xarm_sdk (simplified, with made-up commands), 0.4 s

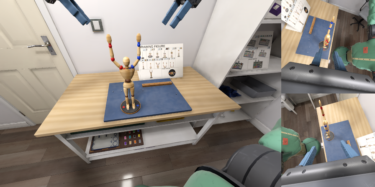R 540 -261 457, 10 55 -83, 99 -15 2, 79. L 583 35 466, -11 -56 -82, -99 13 5, 35. Camera 140 -27 488, 73 -22 -65, -29 -96 0
right.set_servo_cartesian([540.4, -260.6, 456.9, 178.5, -34.3, 82.1])
right.set_gripper_position(614)
left.set_servo_cartesian([583.3, 35.2, 466.4, 176.7, -34.7, -95.6])
left.set_gripper_position(270)

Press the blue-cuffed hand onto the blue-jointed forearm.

right.set_servo_cartesian([540.1, -264.3, 457.6, 178.5, -34.1, 82.1])
left.set_servo_cartesian([583.3, 35.2, 466.3, 176.7, -34.7, -95.6])
